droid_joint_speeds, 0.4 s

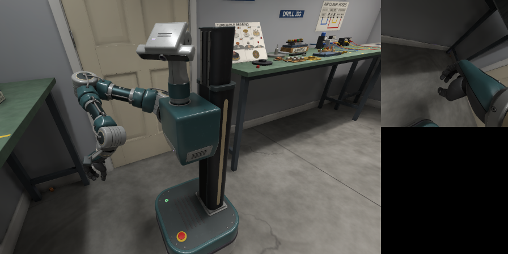R joints 110 27 -109 135 75 -102 146, 389 -61 591, 0 0 -100, 76 -64 0, 21, tips 15 29 125, 24 64 125, 6 64 125, -10 40 66, -21 39 59. Torso joints 294. Base. Camera 268 560 1100, -36 -79 -50, -90 43 -2

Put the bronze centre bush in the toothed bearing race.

[0.00, 0.00, -0.01, 0.00, 0.00, 0.01, 0.00, 0.79, 0.000, 0.000, 0.000, 0.000, 0.000, 0.000, 0.000, 0.000, 0.000, 0.000, 0.000, 0.000, 0.000, 0.000, 0.000, -0.030, 0.000, 0.000, 0.000]
